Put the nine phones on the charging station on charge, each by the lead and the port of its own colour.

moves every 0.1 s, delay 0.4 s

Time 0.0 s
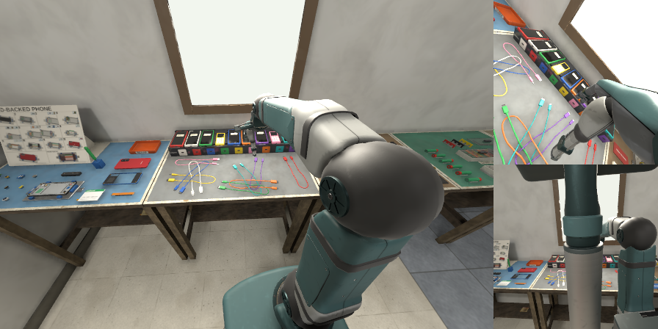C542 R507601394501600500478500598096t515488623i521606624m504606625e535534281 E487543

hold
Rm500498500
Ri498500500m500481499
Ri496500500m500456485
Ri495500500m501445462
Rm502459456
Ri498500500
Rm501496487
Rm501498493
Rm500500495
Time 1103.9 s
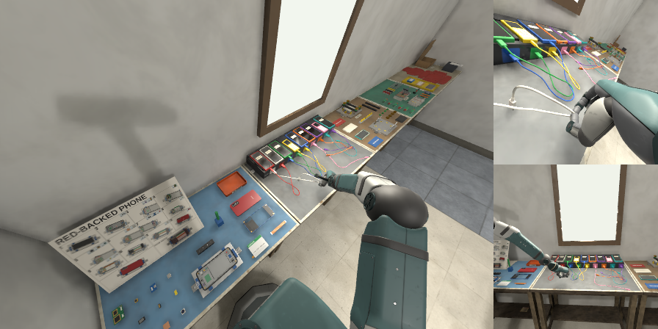C550 R608695382482597515562499579000t518539606i520548607m506545563e580583291 E552550

R505504501499499499500t500507497
R505504501499499499500
R500499499500500500500
hold
hold
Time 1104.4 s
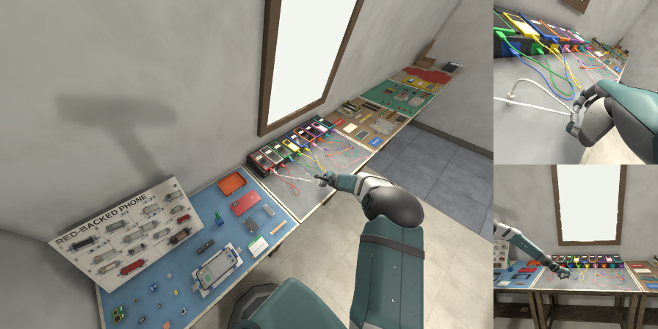C550 R610697383484598512559499581000t518538606i521548607m506545563e581586292 E552550

hold
hold
hold
R500504500502504503500
R498510501504508506500t502513492i502488491m500500501
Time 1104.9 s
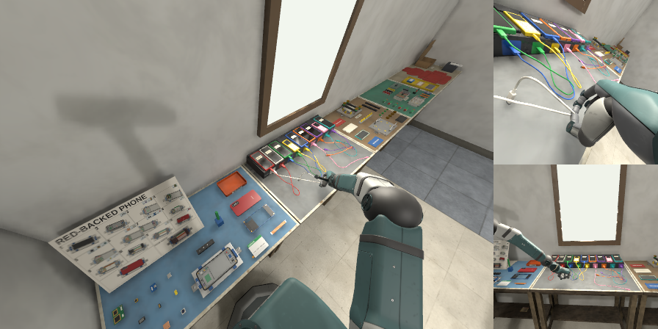C550 R609697383484598512559499581000t518538606i521548607m506545563e581585292 E552550

R497514501506510507500t503522485i503481483m500500502
R496513502506509506500t504525481i505478479m500500501
R495513501506508506500t504526481
R495513501506508506500m500500499
R497508501t503518488i503486487m500500502
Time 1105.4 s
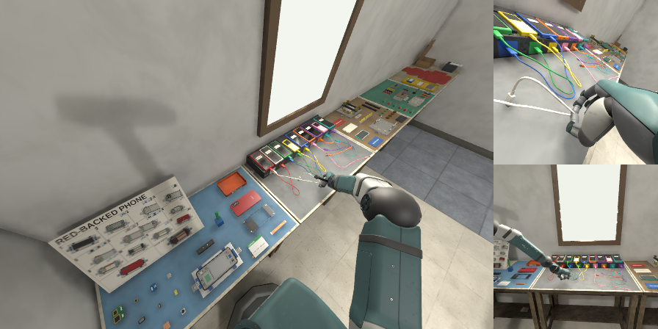C550 R608701383480596519566499575000t518539606i520548607m506545564e581588293 E552550

Rt501502497i500503497m500499505
Rt500491502i498516501m500499509
Rt500487502i497518502m500499505
Rt500486502i497517502m500500502
Rt500494500i499507501m500500502
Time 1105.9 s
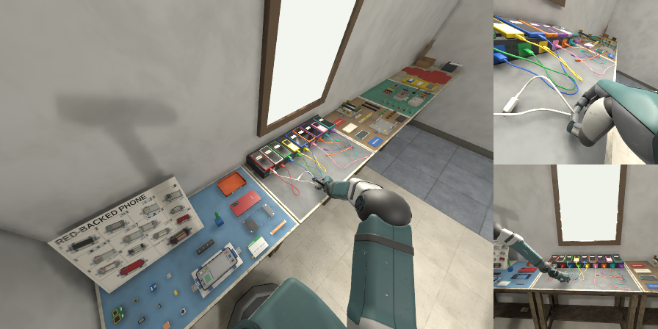C550 R606705384475593528573499568000t517540606i520548607m506545565e580591294 E552550

R500500499t500499500i500501500m500500503
Rt500502500i500498500
Ri500498500
hold
hold
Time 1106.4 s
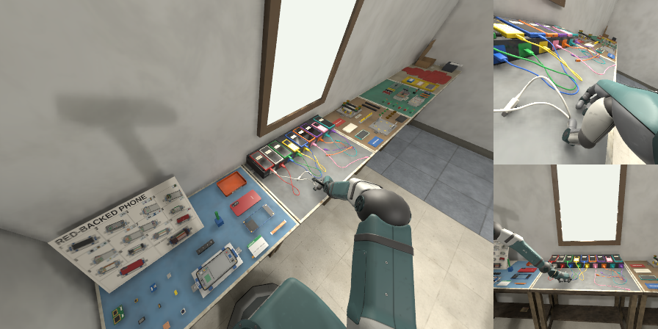C550 R606705384475593528573499568014t517527607i517568608m506543573e580591294 E552550

R502490499t500501499i500498499
R504480498498499499500t500507497i501492497m500500498
R503475499497496497500t500503499i500496499m499500500
R501475500496494496500t501508497i501492497m500500498
R498477503494491494500t500497502i499504502m500500502
R495479506493488493500i499504502
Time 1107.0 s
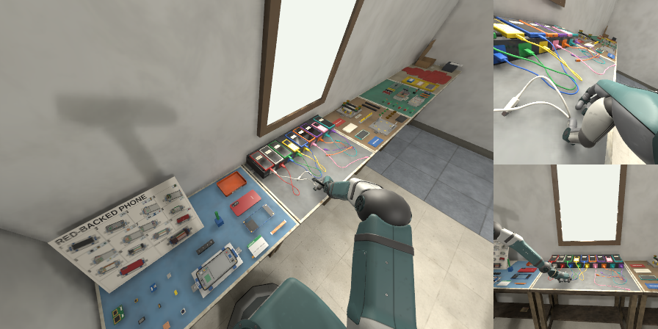C550 R607702384475593527573499569009t517530606i518564607m507543573e580588293 E552550

R494481508493486491500m500500502
R493481508493485491500
R493481508494485491500t500499500
R493482507495485491500
R493485507495485491500
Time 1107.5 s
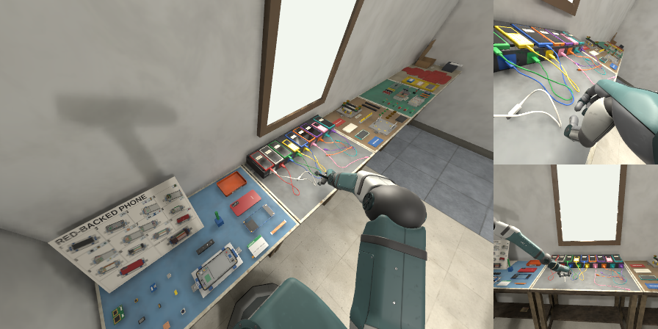C550 R606690385483598514559499581008t517530606i518564608m506543574e578581291 E552550

R493488507496485491500
R492490508497485491500
R491493508498485490500
R491497508498485490500
R491500508499485490500
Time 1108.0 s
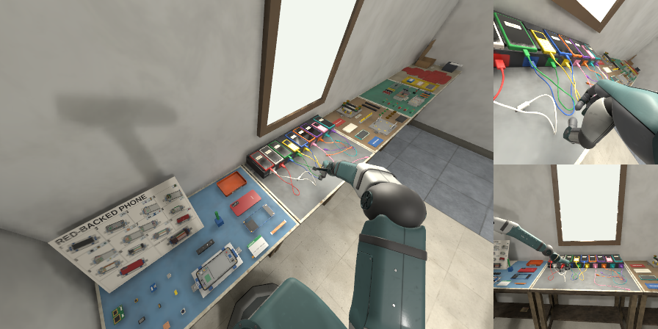C550 R604683388495600502538500593009t517530606i518564608m506543574e576579291 E552550

R491501508500485490500
R490501508500485490500
R490502508501486490500
R489502508501486489500
R489502508502486489500
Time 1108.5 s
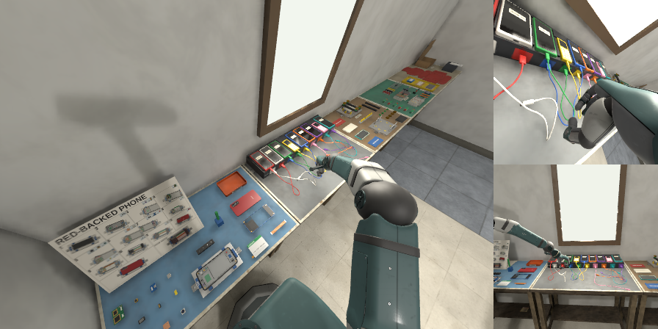C550 R600680393515599500508499600009t517530606i518564608m506543574e573580292 E552550

R489501509503486489500
R489502509504486489500
R488502509504486488500
R488502509505487488500
R489502509505488489500
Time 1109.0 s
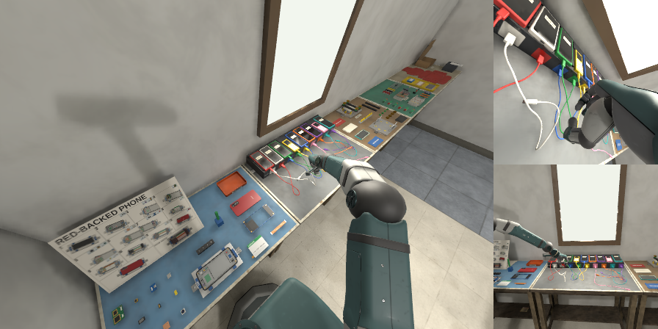C550 R596681397532595507484498599009t517530606i518564608m506543574e570582294 E552550

R492502505503493493500
hold
R500499500
R500499500
R500500500500500500500
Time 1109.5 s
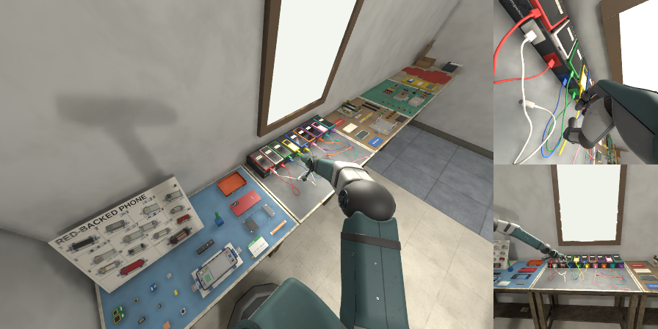C550 R590682402547585523462496592009t517530606i518564608m506543574e566584295 E552550

hold
R497505498501499499500t500501500i500499500
R493515494502496496500
R489524492503494494500
R487527491504494494500
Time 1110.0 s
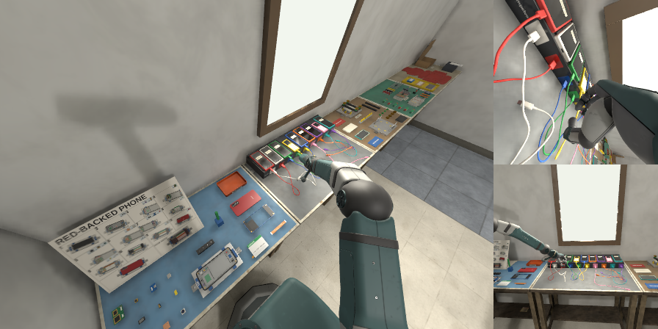C550 R590682402547585524461496592009t517530606i518564608m506543574e566584295 E552550

R488527492504494494500
R490525493503495495500
R493521495502497496500
R497518498
R500515500
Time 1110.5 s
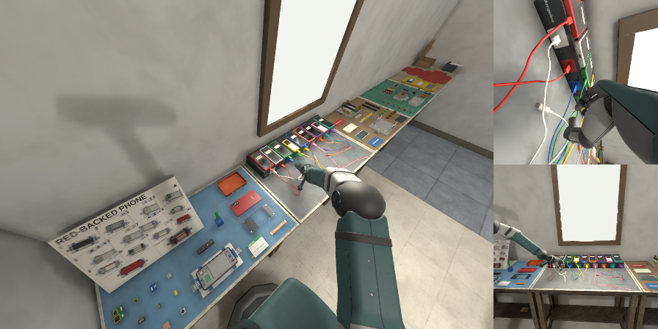C550 R585693399552579533452495588008t517531606i518564608m506543574e564587297 E552550

R502513501500500500500
R501511500
R501509500
R500506500
hold
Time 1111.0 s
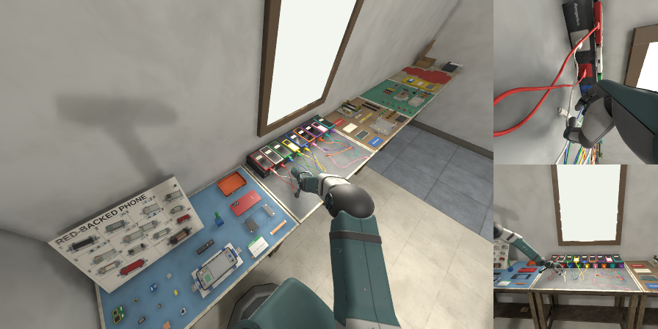C550 R584702398554577536449495586008t517531606i518564608m506543574e564594299 E552550

hold
hold
Rt500504500i500495500
hold
Ri501495500
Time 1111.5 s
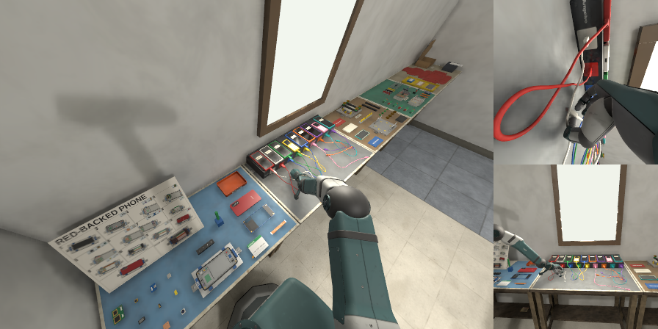C550 R584705398554577536449495586008t517531606i518564608m506543574e564596300 E552550

Rt500502500i501495500
Rt500500499i500497499
Rt501504497i501494496m500500497
Rt501509495i502491494
Ri502491495m500500497
Rm500500497
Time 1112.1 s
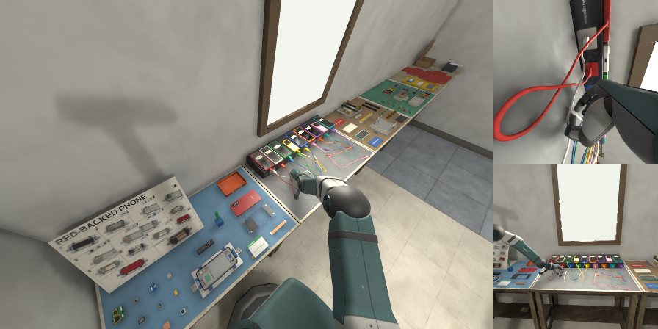C550 R584705398554577536449495586002t517534607i518558609m506543574e564596300 E552550

Rm500500497
Rt501508496i501491495m500500497
Rm500500497
hold
Rt501508497i502490495m500500497
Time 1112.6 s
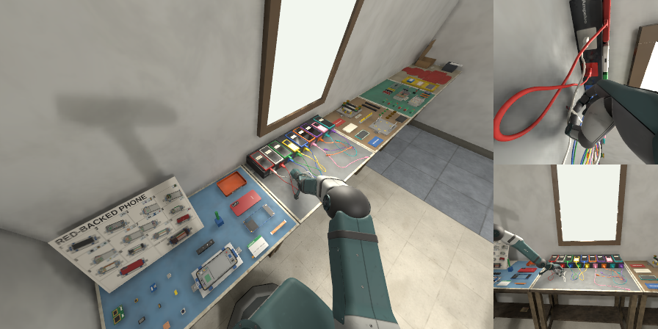C550 R584705398554577536449495586000t518535605i519557608m506543570e564596300 E552550

hold
R502500502499502502500m500500497
R505499507497504505500
R506499510495507509500
R503500509493510512500t501509496m500501499
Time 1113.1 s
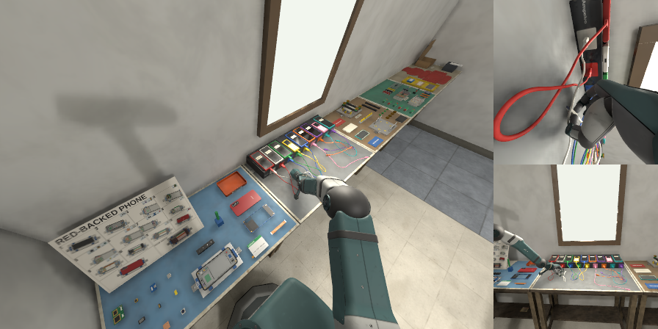C550 R584705398554577536449495586000t518535605i518557608m507543565e564596300 E552550

R501500506493511514500
R500500504493512514500
R499500504494513513500
R499500504495513513500
R500501504496514513500
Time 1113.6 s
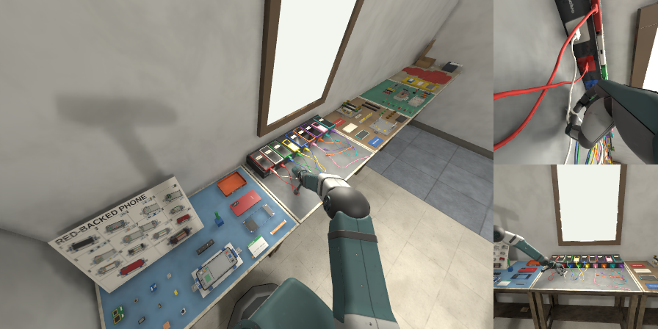C550 R585705401545586523460496592000t518535605i519557608m507544563e565599300 E552550

R500500503497515513500
R500500503498515512500
R500500503499515512500
R500501502499515512500
R500500501500515512500
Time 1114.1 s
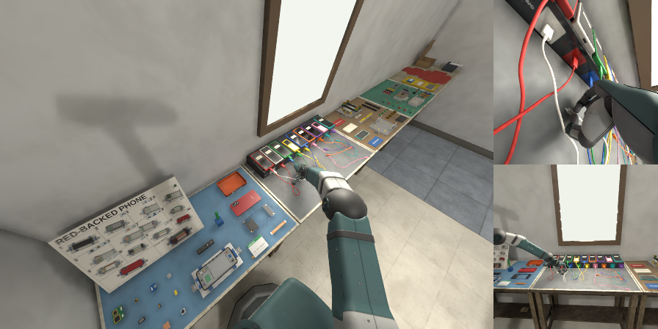C550 R584705403524597505487498599000t518536605i518557609m506544563e566603301 E552550

R499500500500516512500
R499501500501516512500
R500501500502516511500
R500501500504515511500
R499500500504515511500
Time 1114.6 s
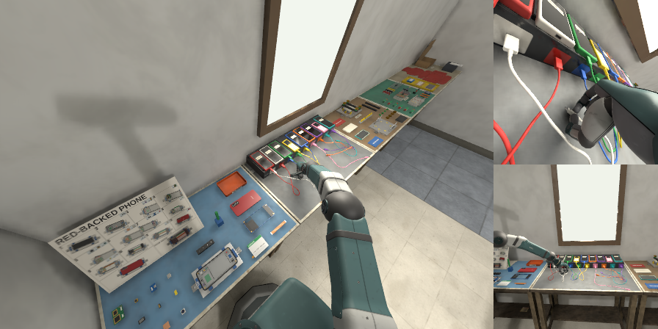C550 R583706403503600500515500599000t518536605i518557609m506544563e567606301 E552550

R499501500505515511500
R499501500506515511500
R499501500506515511500
R499500500507514511500
R499501500508514511500
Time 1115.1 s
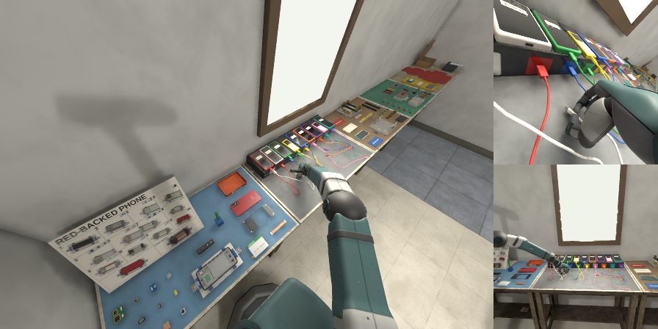C550 R582706404483598508542500591000t518536605i518557609m506544563e568605301 E552550

R499501500509514511500
R499502499510513511500
R499502499510512511500
R499502499511511511500
R499502500512511511500
